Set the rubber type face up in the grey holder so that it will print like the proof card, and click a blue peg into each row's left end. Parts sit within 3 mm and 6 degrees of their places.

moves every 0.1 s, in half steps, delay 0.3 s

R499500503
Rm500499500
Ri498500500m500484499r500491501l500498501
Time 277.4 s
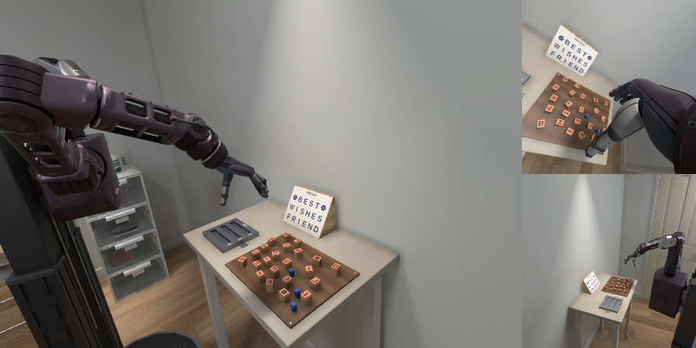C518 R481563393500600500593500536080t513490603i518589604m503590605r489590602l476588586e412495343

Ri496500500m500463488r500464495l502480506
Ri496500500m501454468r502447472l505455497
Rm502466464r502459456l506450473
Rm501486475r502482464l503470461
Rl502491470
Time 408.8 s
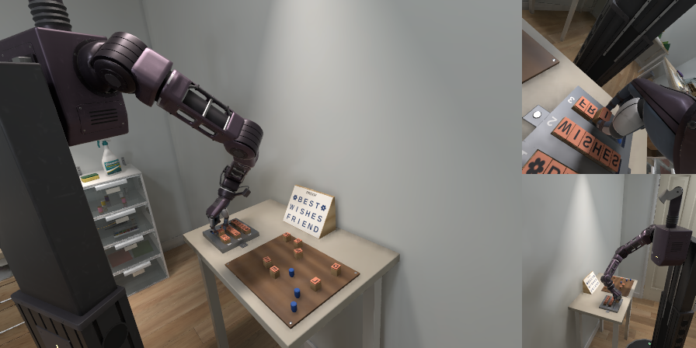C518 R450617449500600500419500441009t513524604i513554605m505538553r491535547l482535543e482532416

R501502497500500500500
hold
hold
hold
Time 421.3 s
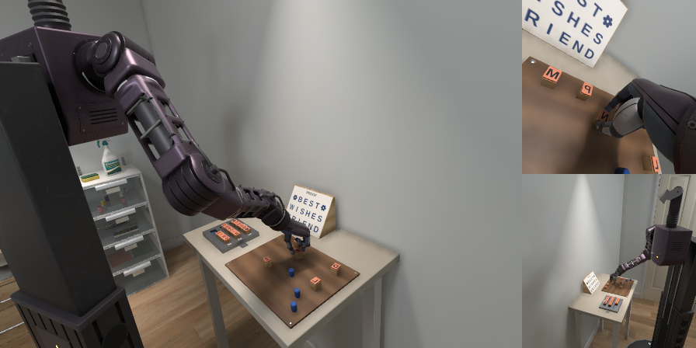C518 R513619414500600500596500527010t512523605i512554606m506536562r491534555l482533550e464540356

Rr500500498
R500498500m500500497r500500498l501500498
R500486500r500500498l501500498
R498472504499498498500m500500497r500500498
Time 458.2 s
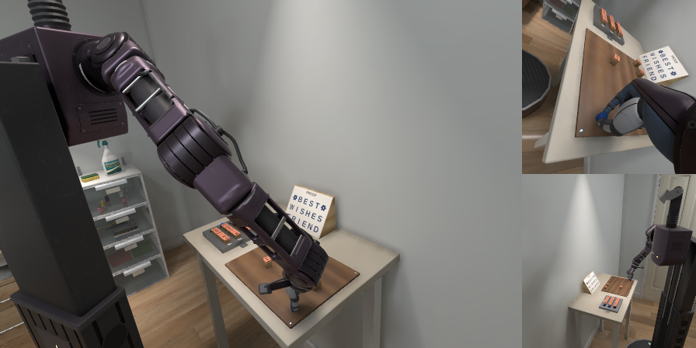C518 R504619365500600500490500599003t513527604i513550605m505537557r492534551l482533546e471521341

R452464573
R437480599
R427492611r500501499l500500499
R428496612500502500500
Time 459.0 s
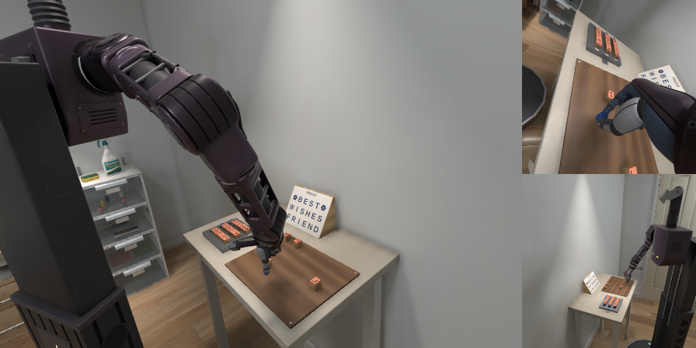C518 R484610395500600499492501600003t513528604i513550605m506537554r492535549l482534544e479509341

R430500607500544500500e493568543
R428500608500544500500
R430500607500544500500
R426500609500544500500
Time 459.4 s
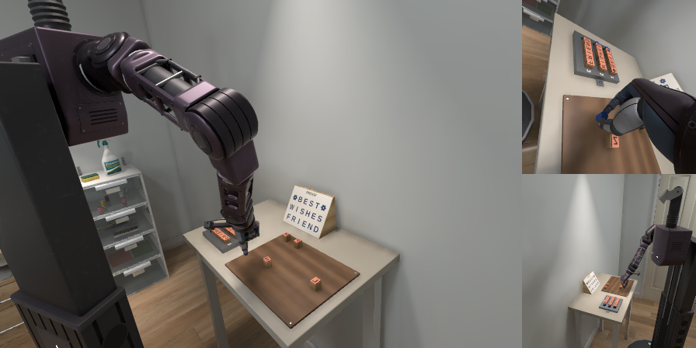C518 R471610415500600500513500599003t513528604i513550605m506537554r492535549l482534544e481519349

R426500609500544500500
R428500608500544500500e396602576
R430506607499544498500e389590591
R431512604499544498500e386572600
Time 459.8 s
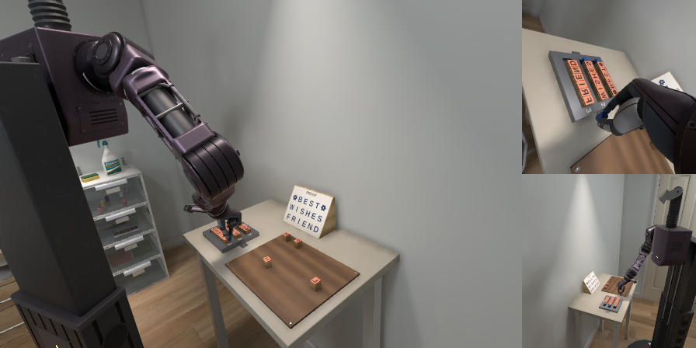C518 R455610440500600500546500589003t513528604i513550605m506537554r492535549l482534544e466541360

R444514583500534500500
R460510555500522500500
R481506527
R493502508500504500500
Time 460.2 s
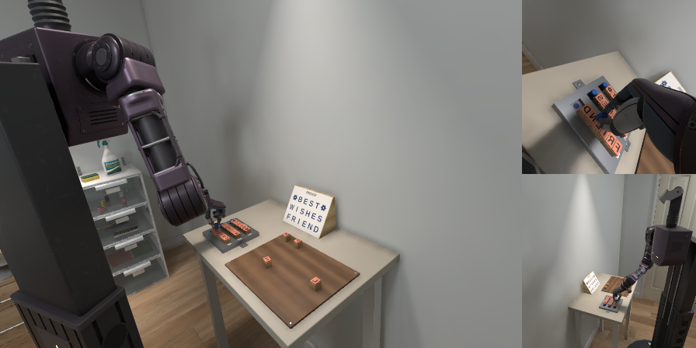C518 R443611458500600500568500573003t513528604i513550605m506537554r492535549l482534544e444556378

hold
hold
hold
hold
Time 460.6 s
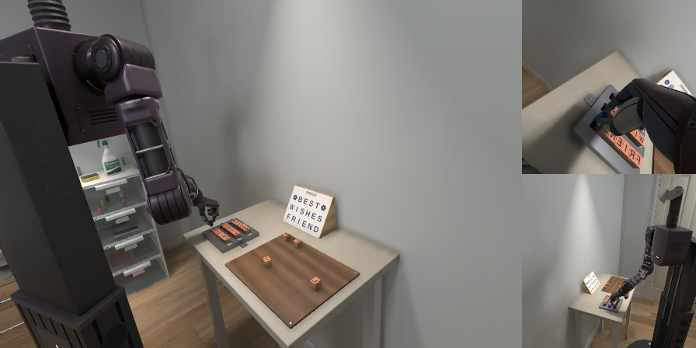C518 R439612464500600500574500568003t513528604i513550605m506537554r492535549l482534544e440557383

R500502500
hold
Rt502508498
hold
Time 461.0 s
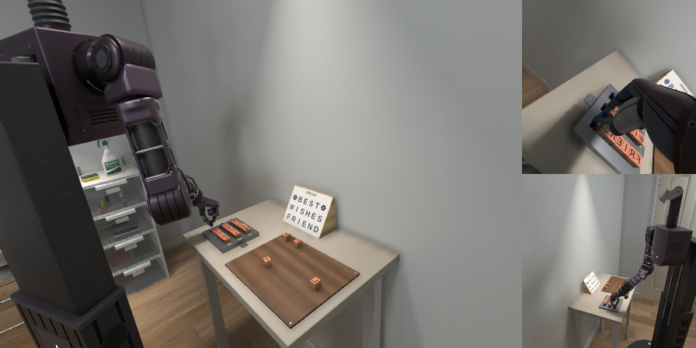C518 R439613463500600500573500568003t513528604i513550605m506537554r492535549l482534544e440557382

hold
R499512498502500499500
R498522497503500498500
R499520494503500498500
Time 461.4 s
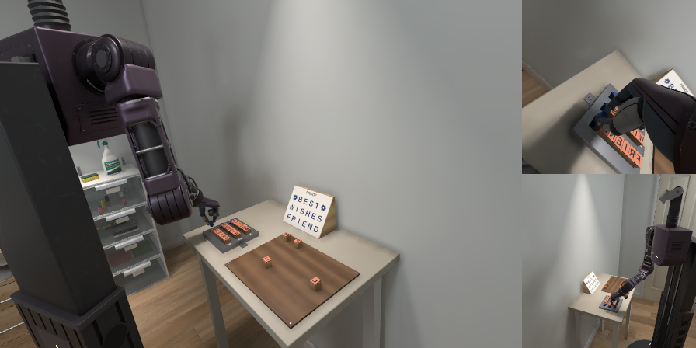C518 R439613463500600500573500568003t514528604i513550605m506537554r492535549l482534544e440557382

R501512495
R502512496
R502516499
R498514501
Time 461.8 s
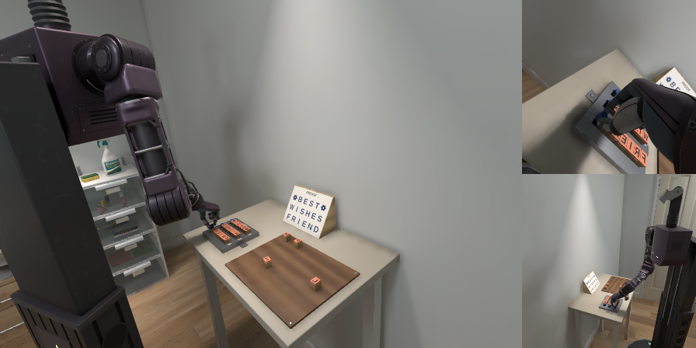C518 R440616462501600502574498568003t514528604i513550605m506537554r492535549l482534544e440557381

R498510501
hold
hold
Rt500506498i501494498
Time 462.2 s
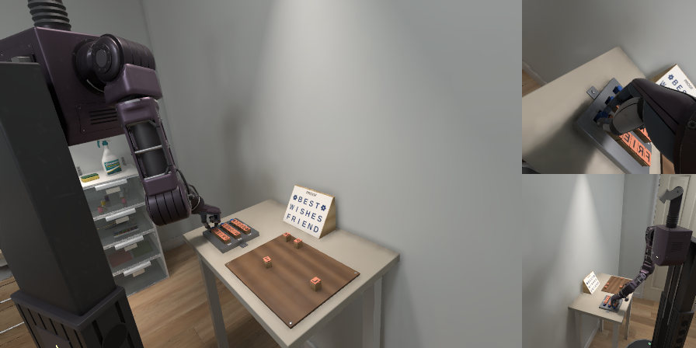C518 R440619462501600502574498568003t514528604i513550605m506537554r492535549l482534544e439557382

Rt500502500i500498500
Rt500499500i500501500
Rt500497500i500503500
Rt500495500i500505500
Rt500494500i500506500m500500503r500499502l500500502
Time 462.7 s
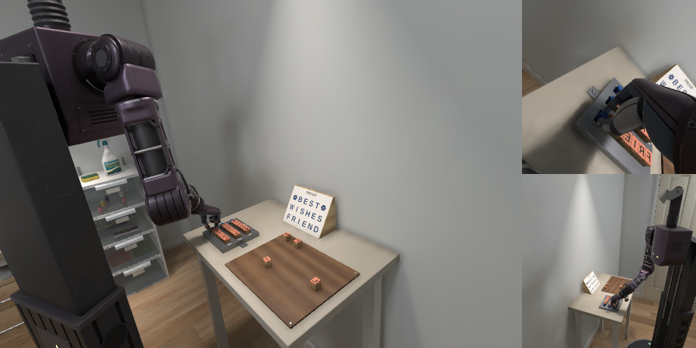C518 R440619462501600502574498568005t514527605i513552606m506537554r492535549l482534544e439557382

Rt499496500i499504500m500500504r500499504l500499503
Rm500500503l500499502
R498498501t499500500m500500502r500500503l501498503
R498486501498500501500m500500502
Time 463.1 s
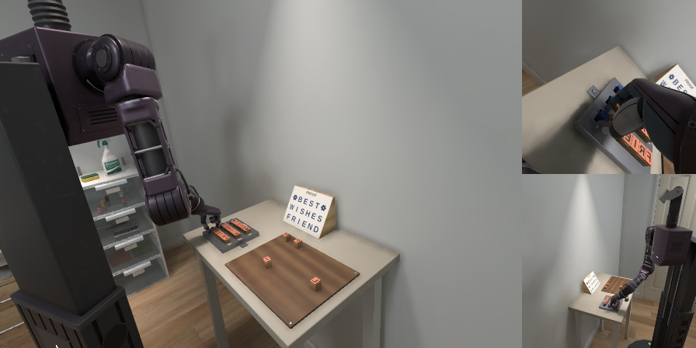C518 R440619462501600502574498568013t513521605i513557605m506537557r492534551l482534546e439557382

R499476503498498504500r500500502l500500501
R499480503499484503500m500500502l500500501
R501490502504464502500r500500501
R502494499508438502500m500500502r500500501l500500501e588476480
